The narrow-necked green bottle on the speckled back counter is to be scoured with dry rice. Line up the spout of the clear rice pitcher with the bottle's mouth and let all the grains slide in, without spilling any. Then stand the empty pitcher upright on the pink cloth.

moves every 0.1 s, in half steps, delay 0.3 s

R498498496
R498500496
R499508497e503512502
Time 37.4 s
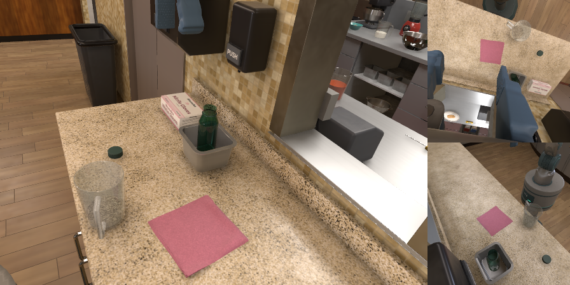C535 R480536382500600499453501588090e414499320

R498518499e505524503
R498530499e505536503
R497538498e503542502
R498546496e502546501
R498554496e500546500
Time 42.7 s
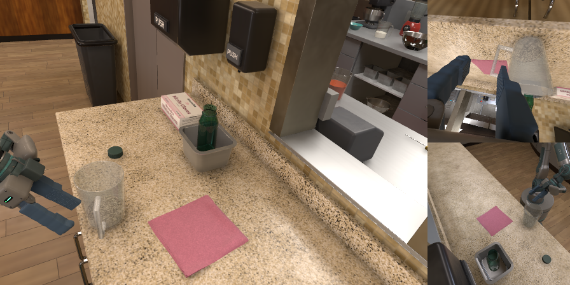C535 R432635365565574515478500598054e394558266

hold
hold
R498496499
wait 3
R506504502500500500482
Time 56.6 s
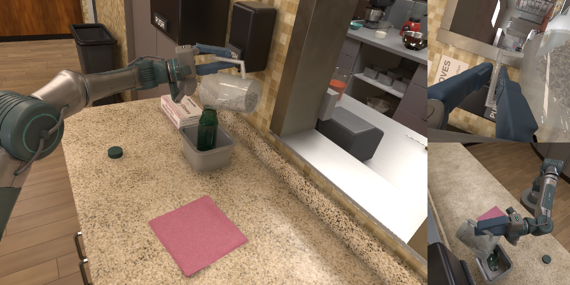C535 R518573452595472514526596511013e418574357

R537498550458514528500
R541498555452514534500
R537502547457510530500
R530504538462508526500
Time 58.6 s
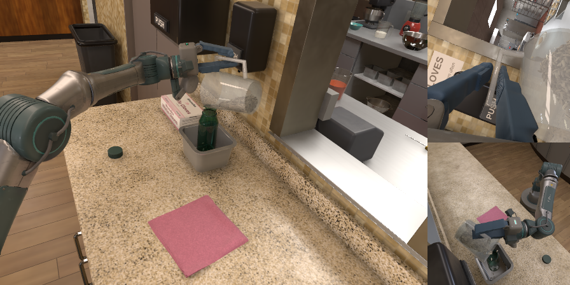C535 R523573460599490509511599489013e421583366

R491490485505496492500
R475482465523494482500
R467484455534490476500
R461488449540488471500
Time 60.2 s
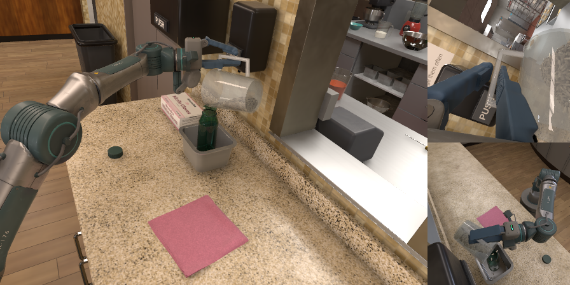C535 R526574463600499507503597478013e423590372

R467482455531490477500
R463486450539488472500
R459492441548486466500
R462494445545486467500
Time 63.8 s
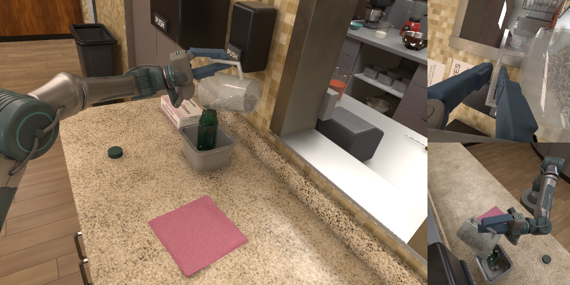C535 R515572451593466515532594515013e417573356

R528494542466510524500
R511496516485502509500
R499492497
hold
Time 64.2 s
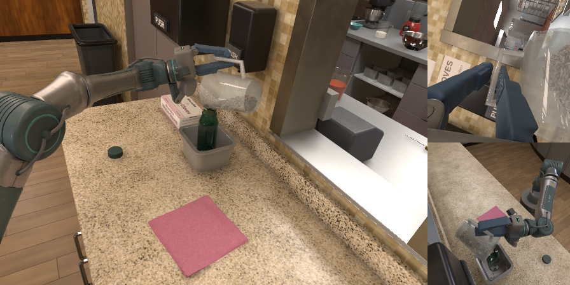C535 R520573458598482511519598497013e419579363

hold
hold
hold
hold
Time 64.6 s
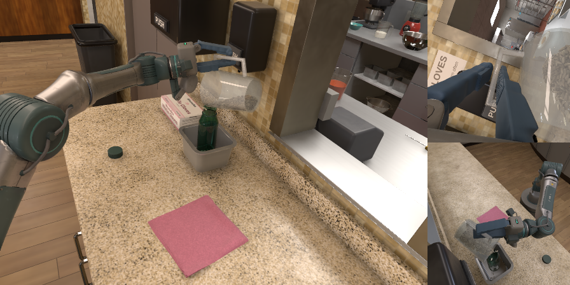C535 R520572458598482512519598496013e419579362

hold
R515502514484506511500
R530508531466510524500
R530510535463508524500
hold
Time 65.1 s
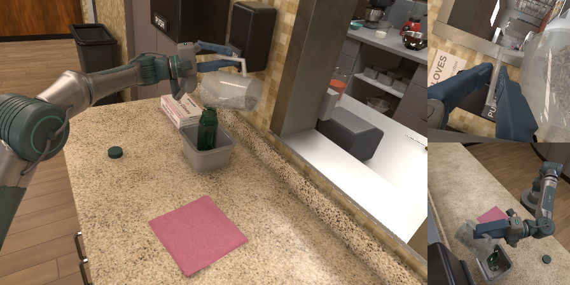C535 R521572458598483512518598495013e420580364

R495488490502498494500
R478480464523494482500
R465480451535488475500
R458486443543486470500
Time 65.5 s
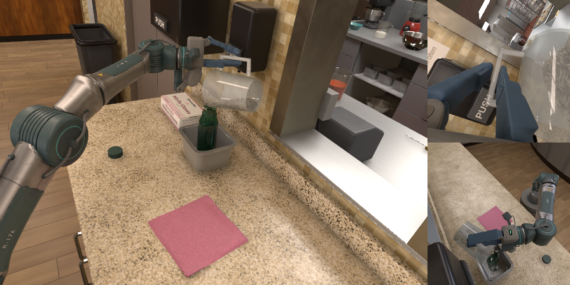C535 R526575464600498509504597477013e423588370

R457492437549484465500
R467496451541488469500
R484496476522494483500
R510494511493506507500
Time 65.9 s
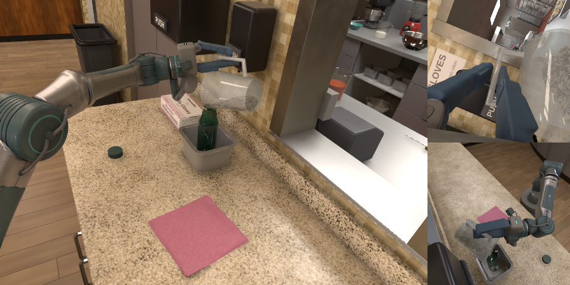C535 R518572454596476514524597503013e418574358

R533496542465514525500
R540498556452516534500
R539504553454514532500
R533506545457510530500
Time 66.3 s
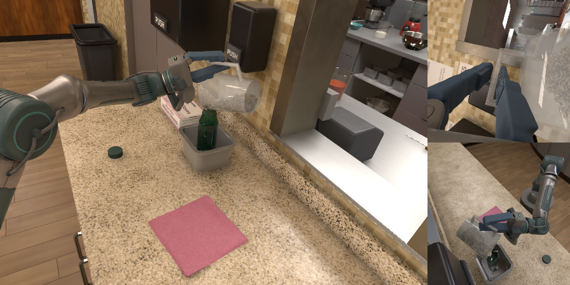C535 R517572452594470514529595511013e418576359

R522504526471506520500
R506498506
R487490480510496488500
R471482460528490478500
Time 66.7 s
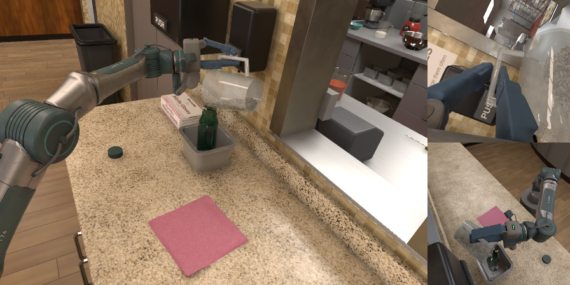C535 R525574463600497509504598479013e423589372

R461482447540486471500
R458488440546486468500
R459496441549486465500
R474498460532490475500
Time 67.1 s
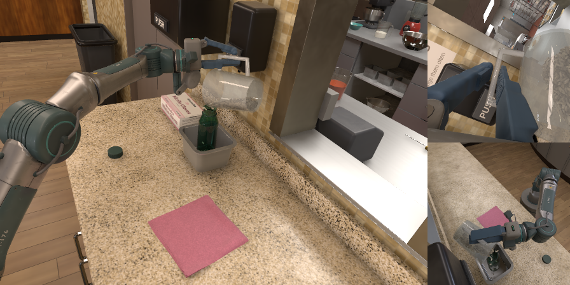C535 R522573459598487512515598490013e419578362

R494496487510498492500
R521494523481510514500
R538498552459516531500
R542502557452514534500
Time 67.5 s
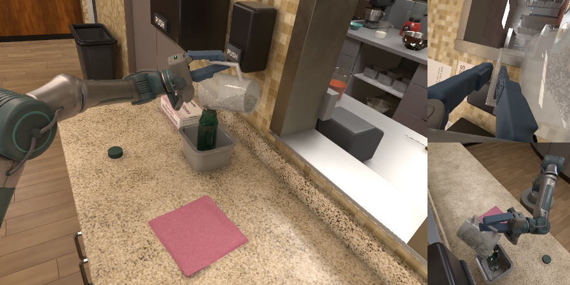C535 R515572450592464515533593517013e417573356

R537504550455512530500
R530506535462510523500
R514502519477504514500
R498496496497498501500
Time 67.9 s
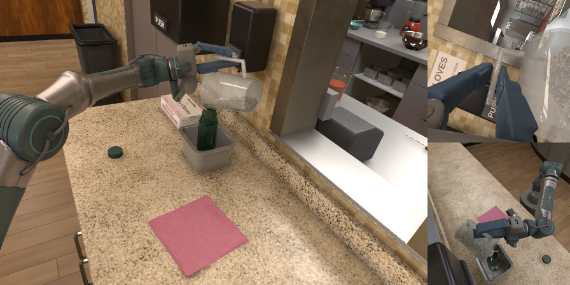C535 R522573460599488511514599490013e421583367

R479484470519494486500
R467482455532490475500
R461486447541486469500
R459492438549484465500
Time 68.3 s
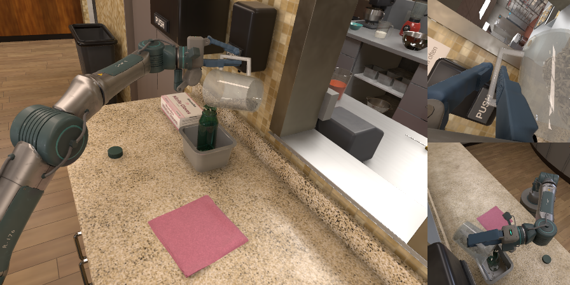C535 R525574463599496509506598479013e421585368

R463496446546486468500
R479496470526492481500
R505494503499504502500
R530494535470514521500
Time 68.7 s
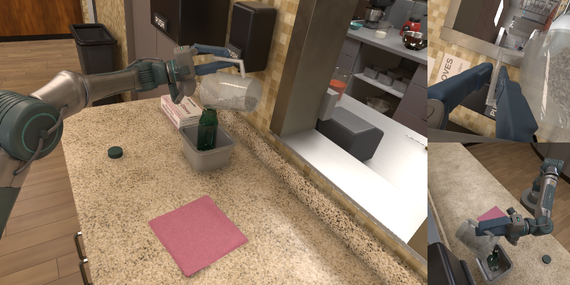C535 R516572452594470515529595511013e417573356

R541498555454516532500
R539504553452514534500
R535506546457512530500
R524504529468506520500
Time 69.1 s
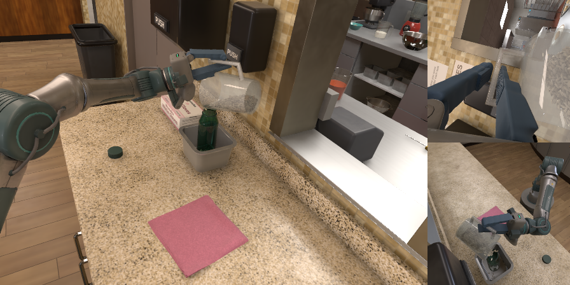C535 R519572455596476513524597503013e419578362

R510500511485502509500
R491490485507496493500
R473484464525492480500
R463482450536488473500
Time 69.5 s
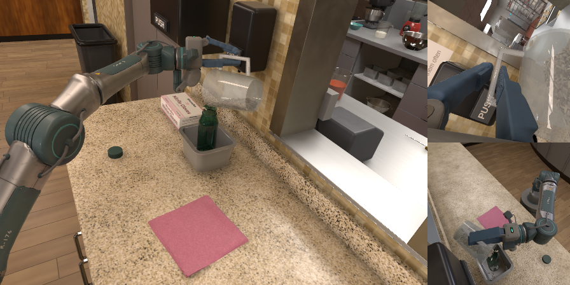C535 R525574464600498509504597476013e423589372

R459488441544486468500
R457494437551484464500
R470496455539488472500
R488494481
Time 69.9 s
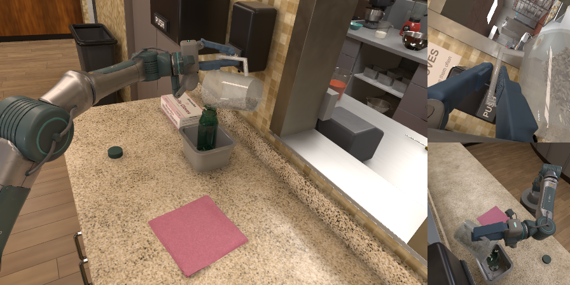C535 R520572457597482513519598495013e418576360

R517494518486508510500
R535498546461516528500
R540500556451516533500
R538504552454512532500
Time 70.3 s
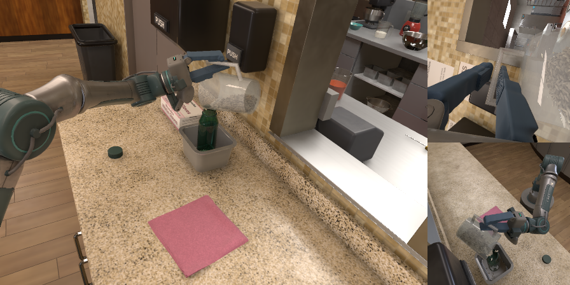C535 R515572450593465514532593517013e417574357

R534506540460510526500
R518502523475506517500
R502498501493500503500
R483486475516494486500
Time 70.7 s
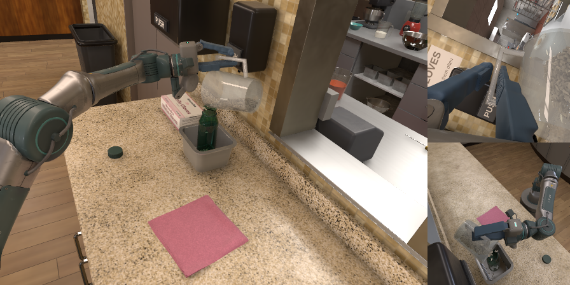C535 R524573461599492510509598483013e422587370

R468482456529490476500
R461484447540486471500
R458490440548484466500
R461494442548486466500
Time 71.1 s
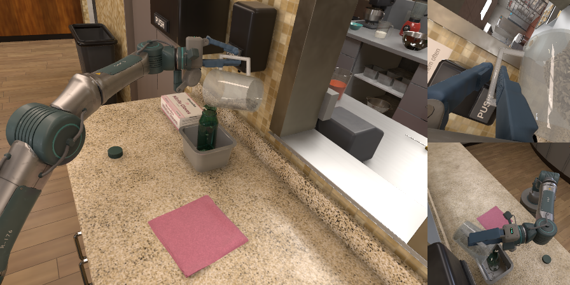C535 R523573461599491511511598484013e420581365

R476496463530492479500
R498496496505500496500
R526496530475512517500
R541498552456516532500
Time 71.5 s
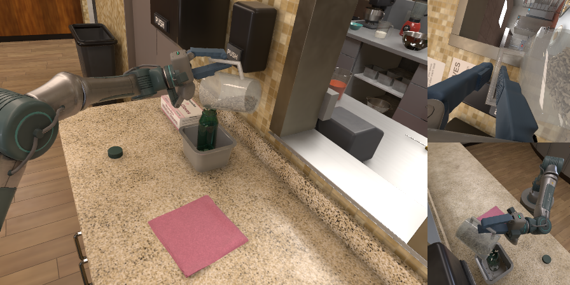C535 R515572450593465515532593516013e417573356

R540502556451516535500
R535504549456512532500
R526506533464508522500
R512502515482502510500
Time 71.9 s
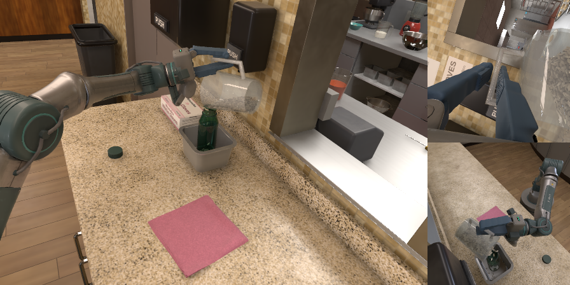C535 R520573457598482512519598496013e420580364

R495492490500498496500
R476484466522494483500
R466480452535488475500
R460486444544486468500
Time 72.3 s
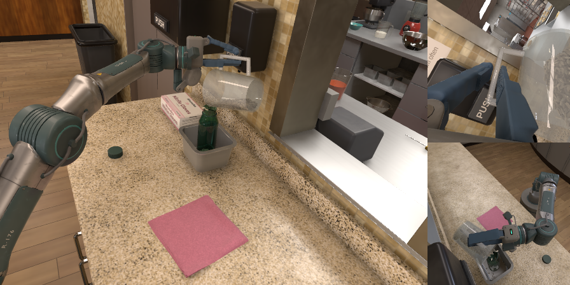C535 R525574464600497509505597476013e422588370

R457492437550484463500
R466498450543486470500
R483496475
R510494511491506506500
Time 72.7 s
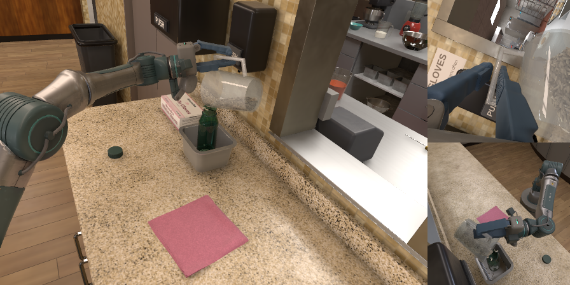C535 R518572454596475514524597503013e417574358

R532496544465514525500
R533496545462512526500
R517496525
R503494502494500501500
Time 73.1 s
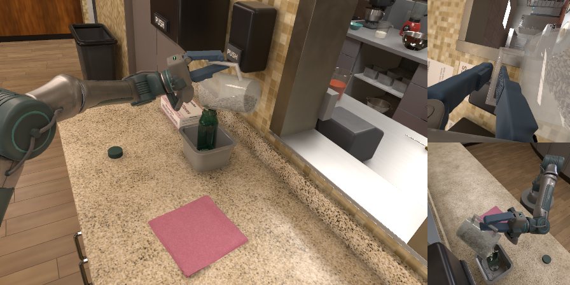C535 R516572452594470514529595510013e418576359

R499492494
hold
hold
hold
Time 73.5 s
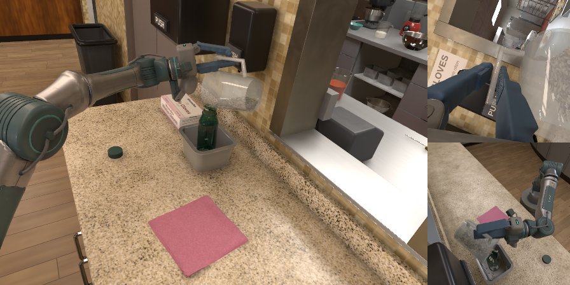C535 R520572457597481513520598496013e419578362

hold
hold
hold
hold
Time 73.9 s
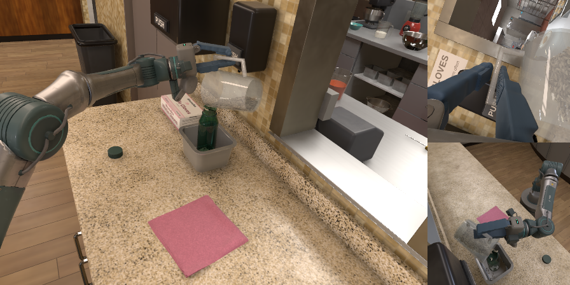C535 R520572458597481513520598496013e419578362

hold
hold
R512502515480506513500
R525508532461512528500
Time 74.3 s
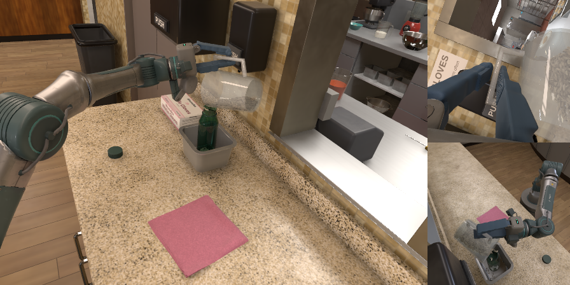C535 R520572458597481513520598496013e419578362

R521508534462510526500
hold
R489488484505496492500
R472482458526490478500
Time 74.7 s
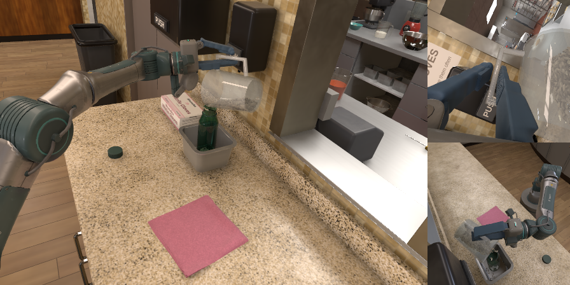C535 R523574462599496509506598479013e422587370

R462482445539488472500
R458490440546486468500
R458496440550484466500
R472498458536488473500
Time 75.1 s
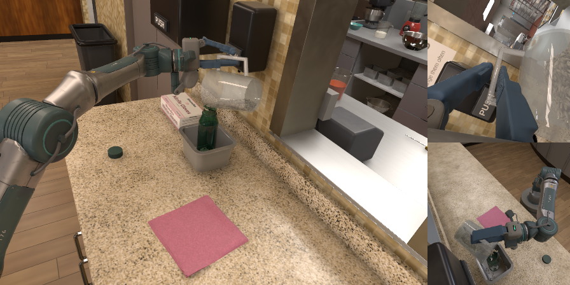C535 R520573459598487513515598487013e418577361

R492494483514498490500
R519494522484510511500
R537494550460516529500
R542498557450516534500
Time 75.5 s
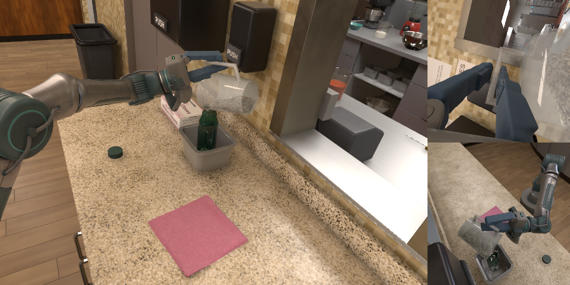C535 R513573450592464516533593516013e416572355

R538502552452512534500
R530506538461508528500
R516502520477504514500
R496494495499500497500
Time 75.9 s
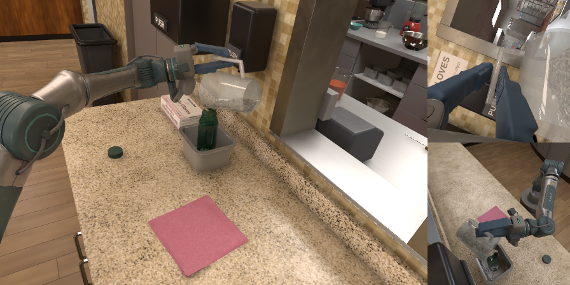C535 R521573459599487511514598488013e420582366

R477484469521494482500
R465482451536488473500
R458486440545484467500
R457494437551484464500
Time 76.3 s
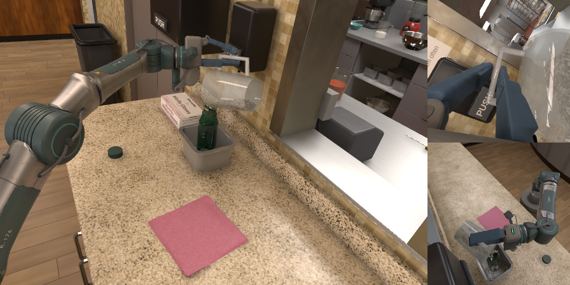C535 R523574462599495510507597478013e420583367

R467498451542488472500
R484498476521494485500
R511496509492506505500
R533496542465514525500
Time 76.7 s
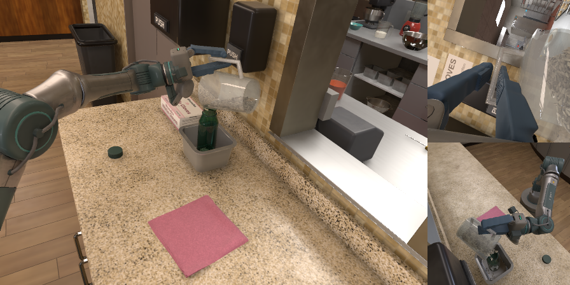C535 R514572451593468516530595512013e416572355

R542498557450516534500
R538502555450514534500
R533504545457512530500
R521502527474506519500
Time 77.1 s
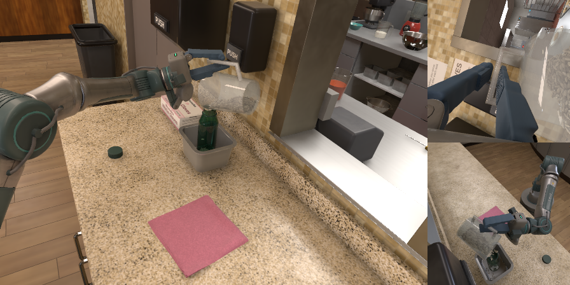C535 R518573455597478513523597500013e418577361

R502498504492500502500
R484488473514494485500
R468484454532488475500
R460484444543486470500
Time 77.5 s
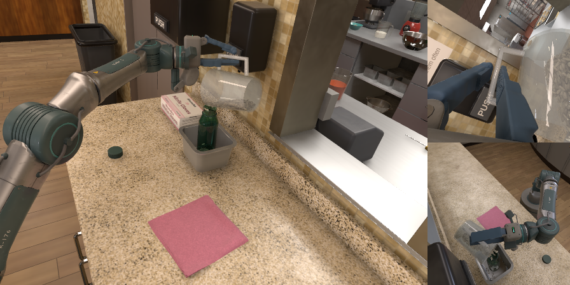C535 R524574464600499509503597475013e422587370

R457492437550484466500
R463498446546486468500
R478498467527492479500
R503496499501502498500
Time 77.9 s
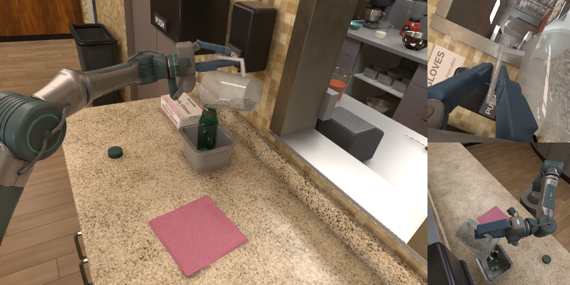C535 R517572455596478515523597499013e417574357

R528494534474512519500
R541496555455516533500
R540500556450516534500
R535504549454512532500
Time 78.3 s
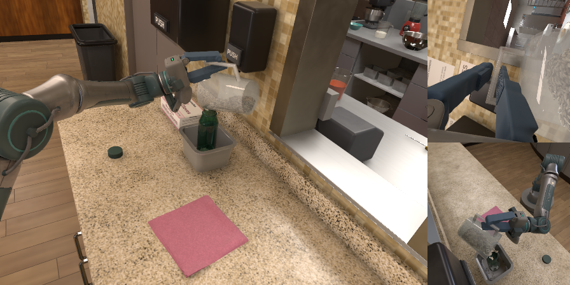C535 R515572451593467515531594512013e417574358

R525506532467508522500
R507500511
R487490483508496491500
R471482460528490478500
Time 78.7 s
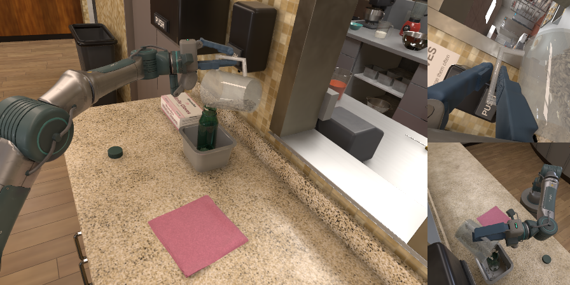C535 R523574462599496510506597478013e422587370

R462482445540486471500
R458492440548484466500
R460496439549484465500
R474498460534490476500
